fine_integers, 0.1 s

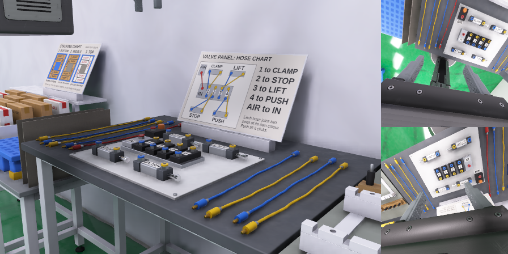R 364 -153 439, 1 -4 -100, 12 99 -3, 83. L 372 112 527, 3 3 -100, 11 -99 -2, 84. Camera -284 -935 345, 70 67 -23, 69 -72 1
36369,-15297,43879,1864,31238,-545,8284,37151,11180,52719,-31112,-1771,-540,8428

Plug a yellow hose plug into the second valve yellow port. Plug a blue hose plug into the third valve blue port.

37288,-18035,42162,7178,29818,-2264,5004,36749,12165,50585,-29501,-6899,-2435,5148
